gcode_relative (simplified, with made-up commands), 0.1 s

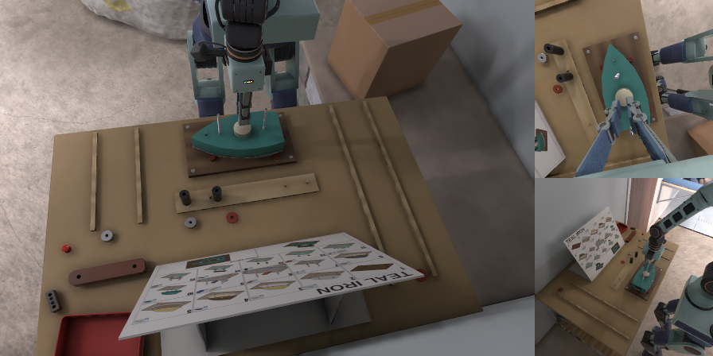R 324 -67 127, 1 0 -100, -100 0 -1, 14. Base. Camera 794 -154 747, -43 16 -89, 20 98 7

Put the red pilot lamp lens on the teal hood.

G91 G1 X5.8 Y-11.7 Z15.8
